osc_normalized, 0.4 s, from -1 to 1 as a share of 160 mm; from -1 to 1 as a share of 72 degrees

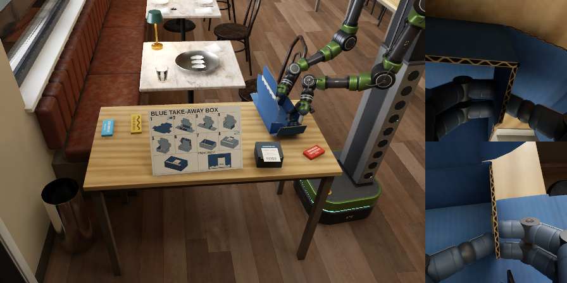R 568 -111 36, 64 -10 -76, -7 -100 6, 0, tips 0 -7 127, 12 8 129, -12 7 130. L 518 122 50, 47 6 -88, -2 100 6, 0, tips 0 8 128, 12 -7 129, -12 -8 130. Base. Camera 1266 1472 1173, -18 -74 -65, -98 21 3

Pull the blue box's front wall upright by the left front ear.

[0.008, 0.002, 0.007, -0.004, -0.137, -0.006, 1.00, 0.000, 0.000, 0.000, 0.000, 0.000, 0.000, 0.000, 0.000, 0.000, 0.032, -0.003, -0.034, 0.003, 0.044, -0.002, 1.00, 0.000, 0.000, 0.000, 0.000, 0.000, 0.000, 0.000, 0.000, 0.000, 0.000, 0.000, 0.000]
